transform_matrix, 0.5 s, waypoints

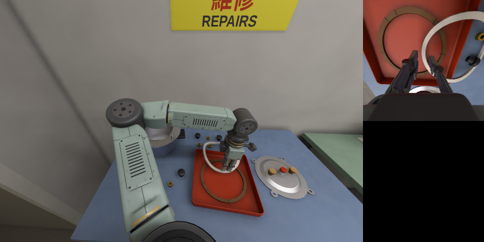R 545 -218 73, 0 0 -100, 99 -14 0, 26. Base. Camera 242 -4 561, 79 -4 -61, -5 -100 0
matrix: 0.144 0.990 0.001 0.545 0.990 -0.144 0.000 -0.218 0.001 0.001 -1.000 0.073; gripper: 0.026
base: 0.000 0.000 0.000

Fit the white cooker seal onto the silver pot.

matrix: 0.144 0.990 0.001 0.546 0.990 -0.144 0.001 -0.218 0.002 0.001 -1.000 0.025
